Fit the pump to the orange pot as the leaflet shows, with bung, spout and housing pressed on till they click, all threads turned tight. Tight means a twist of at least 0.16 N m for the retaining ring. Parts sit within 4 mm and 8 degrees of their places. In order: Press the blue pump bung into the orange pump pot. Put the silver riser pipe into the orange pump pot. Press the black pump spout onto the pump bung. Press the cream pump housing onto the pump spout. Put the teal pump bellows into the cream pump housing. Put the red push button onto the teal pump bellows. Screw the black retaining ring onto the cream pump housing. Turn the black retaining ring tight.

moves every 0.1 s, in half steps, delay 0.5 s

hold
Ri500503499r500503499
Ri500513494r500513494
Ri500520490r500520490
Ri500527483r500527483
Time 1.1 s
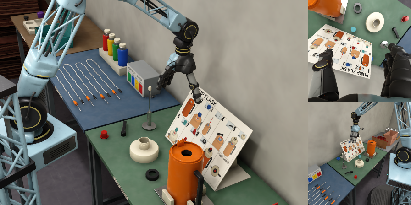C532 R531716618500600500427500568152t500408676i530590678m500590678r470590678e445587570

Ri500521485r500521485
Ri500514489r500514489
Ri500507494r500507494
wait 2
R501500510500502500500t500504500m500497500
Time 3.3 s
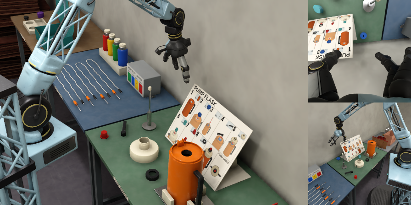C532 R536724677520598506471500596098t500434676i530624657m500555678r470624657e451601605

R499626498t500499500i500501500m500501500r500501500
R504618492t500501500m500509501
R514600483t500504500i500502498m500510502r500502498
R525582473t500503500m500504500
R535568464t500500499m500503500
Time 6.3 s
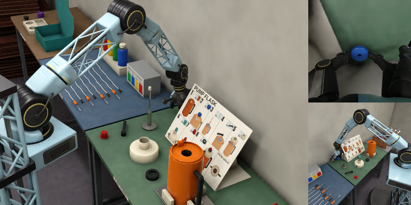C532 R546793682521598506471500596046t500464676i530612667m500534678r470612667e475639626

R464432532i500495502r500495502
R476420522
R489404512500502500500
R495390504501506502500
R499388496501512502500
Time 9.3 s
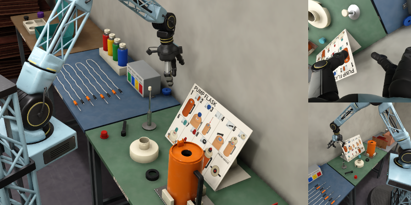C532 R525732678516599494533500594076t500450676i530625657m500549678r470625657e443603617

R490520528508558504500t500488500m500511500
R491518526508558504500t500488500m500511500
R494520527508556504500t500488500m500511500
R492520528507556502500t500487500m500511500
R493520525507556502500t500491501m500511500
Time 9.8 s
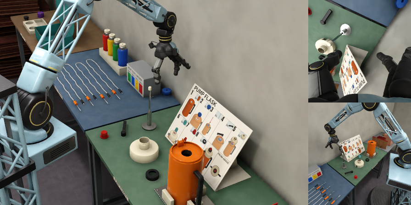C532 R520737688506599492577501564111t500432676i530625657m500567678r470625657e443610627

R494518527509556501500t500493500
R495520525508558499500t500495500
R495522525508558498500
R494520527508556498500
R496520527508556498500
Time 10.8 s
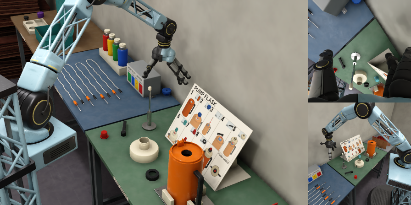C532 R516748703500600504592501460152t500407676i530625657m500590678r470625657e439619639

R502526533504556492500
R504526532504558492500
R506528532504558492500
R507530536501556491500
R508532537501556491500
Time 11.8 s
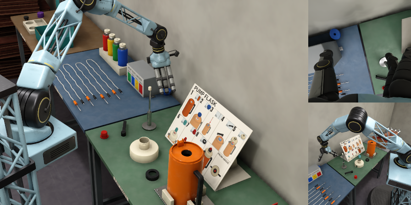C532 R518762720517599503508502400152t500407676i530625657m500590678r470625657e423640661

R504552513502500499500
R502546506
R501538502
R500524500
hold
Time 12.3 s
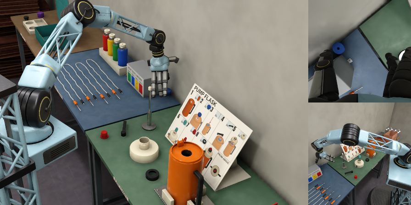C532 R520778730520598497479501402152t500407676i530625657m500590678r470625657e424660669

hold
hold
hold
R499504498
R501508497
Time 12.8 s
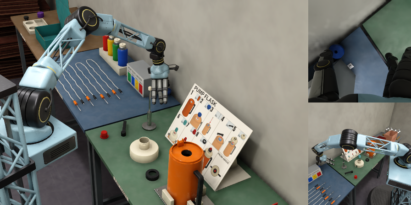C532 R521786732521598497479502402152t500407676i530625657m500590678r470625657e425665670

R502510499
R500510500
R499510498
R500510500
R502508499
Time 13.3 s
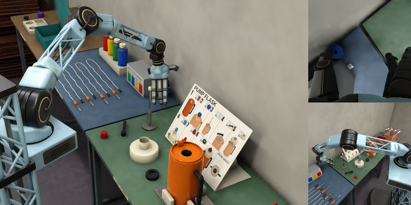C532 R521787731521598497479502402152t500407676i530625657m500590678r470625657e425665670

R500506500
R500504500
R500506500
hold
hold
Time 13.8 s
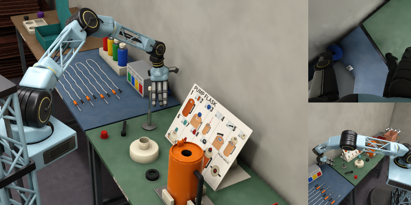C532 R521790731521598497479502402152t500407676i530625657m500590678r470625657e426667671

R500500500t500501500
hold
hold
hold
Rt500501500
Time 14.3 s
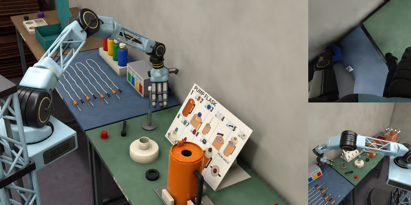C532 R521790731521598498479502402152t500407676i530625657m500590678r470625657e426667671

hold
R499500498
R499502496
R498502494
R495502491
R494502489
R494502487
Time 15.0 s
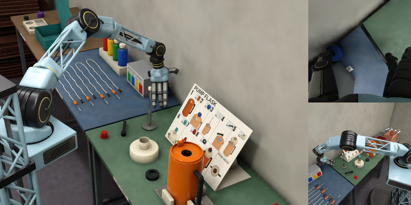C532 R521790731521598498479502402152t500407676i530625657m500590678r470625657e426667671

R496502487
hold
hold
hold
R499502498t500502501
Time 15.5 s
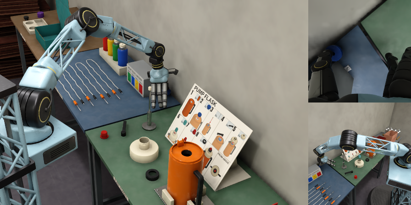C532 R520791729521598498479503402152t500407675i530625657m500590678r470625657e425665671

R496502493
R493502485
R489502478
R486502471
R485502465t500503502
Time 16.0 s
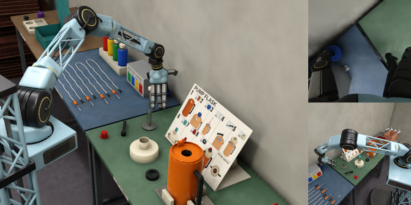C532 R519791728521598498479503402152t500407675i530625657m500590678r470625657e424665670

R485500465
R484502463t500504502
R484502463t500504502
R485502465
R486502469t500504502
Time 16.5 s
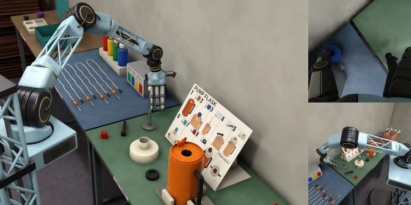C532 R516791722521598499479503402152t500406675i530625657m500590678r470625657e422659669

R488502475
R491502478
R493502483t500504501
R494502489
hold
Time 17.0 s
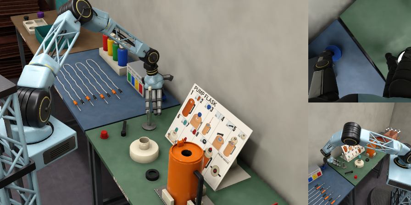C532 R512791712521598499479503402152t500406676i530625657m500590678r470625657e419652667

hold
hold
R500494500498500501500t500504500m500497500
R503488501t500507500m500494500
R504482505t500509500m500491500
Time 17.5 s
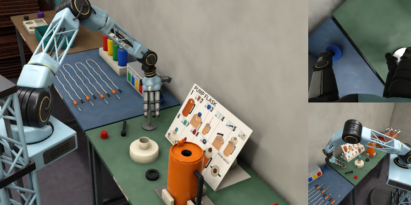C532 R510791709521598499479503402152t500408676i530625657m500590678r470625657e418649666

R504480511t500509499m500490499
R505484522499502503500t500510499m500490499
R505492530500504506500t500508500m500490500
R511500541500506513500t500507500m500490500
R513502548501508516500t500506500m500489500
R514504552504510518500t500506500m500489500
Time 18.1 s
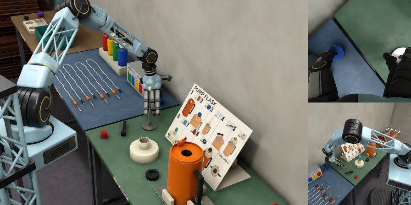C532 R511788710521598498479503402139t500418676i530625657m500580679r470625657e417648666

R512504551504510518500t500507500m500489500
R509504541503508516500t500508500m500489500
R508502533504506511500t500508500m500495500
R506500525504502507500t500509500m500495500
R505500515t500509500m500496500
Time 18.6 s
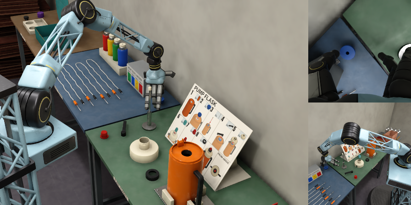C532 R513787721509600497472500404111t500429676i530625657m500563678r470625657e426657667

R501502508501500502500t500509500
Rt500499500m500496500
Rt500506500i500497502m500484499r500497502
Rt500499500i500499500m500499500r500499500
Rt500503499i500501499m500502500r500501499
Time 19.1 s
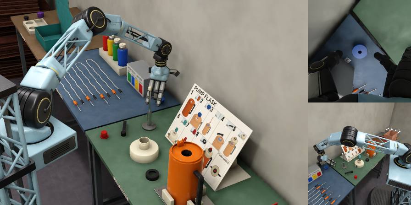C532 R515788729500600499468499405090t500440676i530625657m500553678r470625657e434664667

R501502496t500504499m500502500
R500504494m500495500
R500510494t500505500m500495500
R499514496t500505500m500495500
R499518496t500505500m500495500
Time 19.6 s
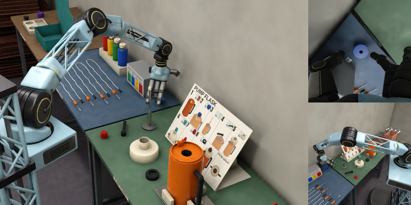C532 R515788730500600499468499405079t500444676i530623658m500546678r470623658e435665667

R499518498t500505500m500495500
R499516498t500505500m500495500
R500512500t500505500m500495500
Rt500505500m500495500
R502502499t500505500m500495500
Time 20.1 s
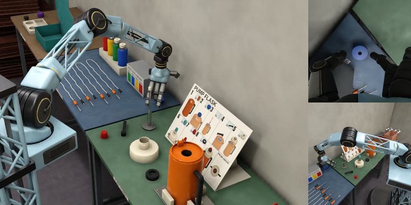C532 R514791728500600499468499405066t500451676i530625657m500540678r470625657e435665667

Rt500505500m500495500
Rt500505500m500495500
Rt500505500m500495500
Rt500505499i500499501m500492498r500499501
Rt500513497i500494505m500479493r500494505
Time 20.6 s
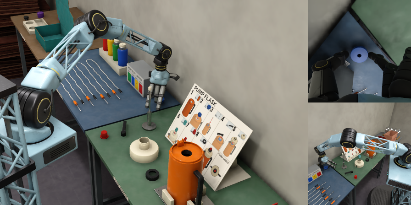C532 R514793728500600499468499405054t500457676i530625657m500534678r470625657e435667667

Rt500521494i500493506m500467487r500493506
Rt500523494i500493506m500466486r500493506
Rt500524493i500492506m500465486r500492506
R500496500i500492506r500492506
R500484500i500492506r500492506
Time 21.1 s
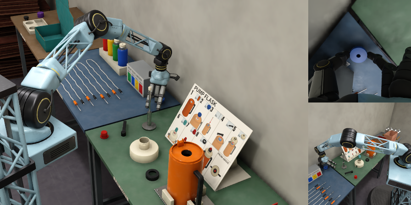C532 R515793728500600499468499405046t500460676i530623658m500530678r470623658e435667667

R499464498i500492505r500492505
R499436498500498500500t500523494i500492505r500493505
R499414496500492500500
R501394485500482500500i500494503r500496502
R504384467500474500500r500502499
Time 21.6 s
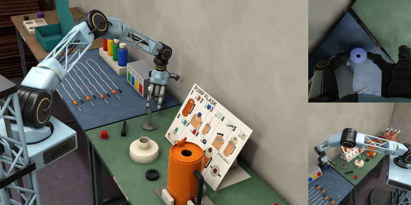C532 R515792728500600499468499405045t500461675i530612668m500529677r470612668e435666667

R508386445500468500500i500496502r500502498
R508396426499464503500i500496502r500499500
R509410411499460503500
R511422398498456501500i500497501r500495502
R513436389498454501500i500498501r500495502e498414435
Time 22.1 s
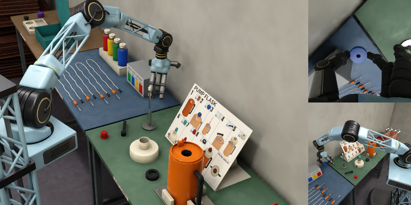C532 R515768725501600499480499402045t500461675i530601674m500529677r470604673e432649662

R515446384498452501500i500498501r500495502e503422432
R514456380499450503500r500494503e509428428
R515460376499450503500
R515468376498450501500
R516472377498450501500
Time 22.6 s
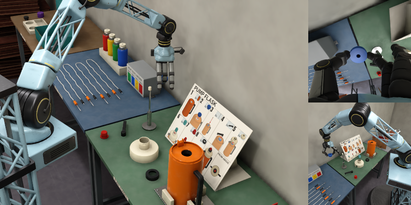C532 R518745700501600500519500402045t500461675i530596676m500529677r470600674e431622646

R517476375498450501500
R516478373499452503500
R514478374499454503500
R514478374500456500500
R514478374500460500500
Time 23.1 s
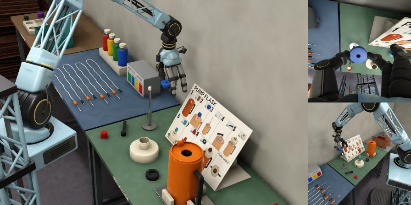C532 R522735667501600500562499421045t500461675i530595676m500529677r470594677e434604625

R514478374498464501500
R515478376498468501500
R515478376498474501500
R517478375498484501500
R517482375
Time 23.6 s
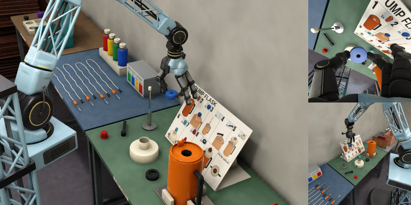C532 R526729632501600501589500454045t500461675i530595676m500529677r470594677e437592603

R514484374498498501500
R514486374
R516490373
R514496374
R514506378
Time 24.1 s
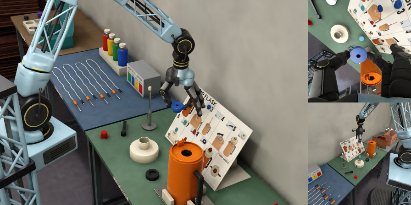C532 R530724598501600500596499473045t500461675i530595676m500529677r470594677e437586586

R512516387
R511532415
R507544443500500500500
R504544473
R500534494
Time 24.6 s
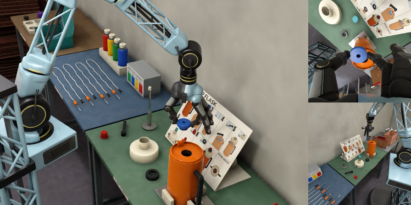C532 R534723561500600500596500473045t500461675i530595676m500529677r470594677e440585575

R499518503
hold
hold
hold
R502506499
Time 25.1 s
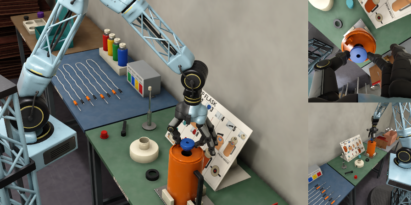C532 R535733551500600500596500473045t500461675i530595676m500529677r470594677e449589572

R502512499
R502514499
R500514500499500498500
R500514500
R500512500
R500510500
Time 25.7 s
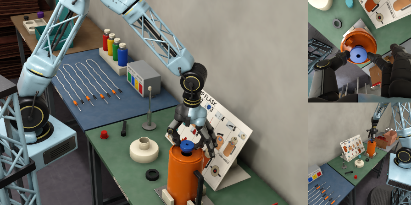C532 R535734551500600500596500473045t500461675i530595676m500529677r470594677e450590572

R497510499
hold
hold
hold
hold
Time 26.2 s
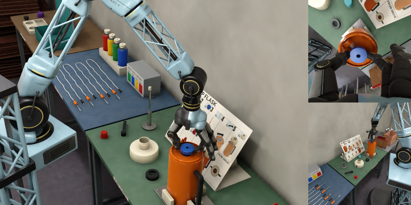C532 R536737551501600500596499473045t500461675i530595676m500529677r470594677e452590572

R499510496
R499512496
R499514496
R499516496
R499516498i500499500m500467488
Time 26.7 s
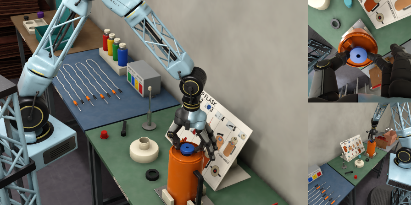C532 R536737551501600500596499473045t500461675i530595676m500529677r470594677e452590572

hold
hold
hold
R499518498
R499520498
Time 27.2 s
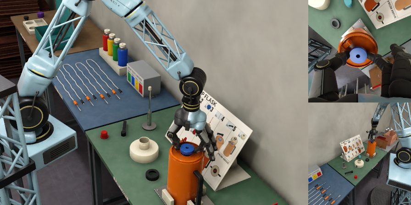C532 R536738551502600500596498473044t500460675i530595676m500528676r470594677e452591572

R501520497
R499516498
hold
hold
R499506498t500512498m500482495
R499498498t500499500m500499500
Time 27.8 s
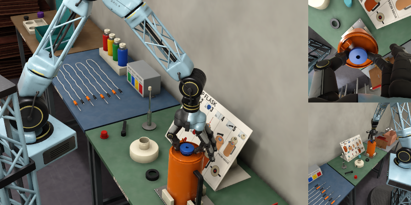C532 R536739551501600500596499474045t500461675i530594677m500529677r470594677e453591572

R500498500m500501500
R500494500
R500478500t500500499
R500464500t500499500m500500499
R498466501t500495500i500502499m500504500r500502499
R500478500t500495500i500515492m500510500r500516491
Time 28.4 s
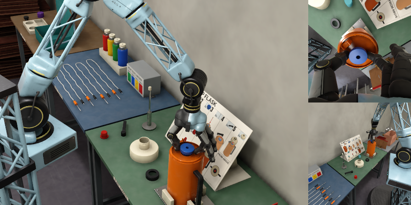C532 R536738550501600500596499473048t500459675i530594677m500530677r470594677e453591572

R500490500i500520489m500509501r500523487
R500498500t500499501i500520488r500522486
Rt500501501i500515489m500502501r500514489
Rt500502500i500511491r500506495
Rt500501500i500508493m500498500r500507494
